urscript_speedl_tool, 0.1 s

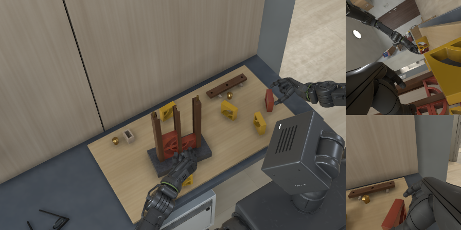R 308 1225 988, -76 65 -2, -3 0 100, 46, tips 13 -1 105, 13 79 106, 5 36 62, -9 34 55, -18 33 50. L -25 1174 719, -14 18 97, -95 26 -19, 21, tips 12 -16 104, 12 -63 106, 5 -36 62, -9 -34 55, -18 -33 50. Base. Camera 1304, -4 80 59, 100 5 0

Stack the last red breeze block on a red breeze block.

speedl(in_tool([-0.005, -0.004, 0.024, 0.01, 0.05, -0.03]), a=5) # right
rq_move(126) # right
set_thumb([0.000, 0.000, 0.000]) # right
set_index([0.000, -0.012, 0.001]) # right
set_middle([0.000, 0.000, 0.000]) # right
set_ring([0.000, 0.000, 0.000]) # right
set_little([0.000, 0.000, 0.000]) # right
speedl(in_tool([0.000, 0.000, 0.000, 0.00, 0.00, 0.00]), a=5) # left
rq_move(188) # left
set_thumb([0.000, 0.000, 0.000]) # left
set_index([0.000, 0.000, 0.000]) # left
set_middle([0.000, 0.000, 0.000]) # left
set_ring([0.000, 0.000, 0.000]) # left
set_little([0.000, 0.000, 0.000]) # left
set_base([0.000, 0.000, 0.00])
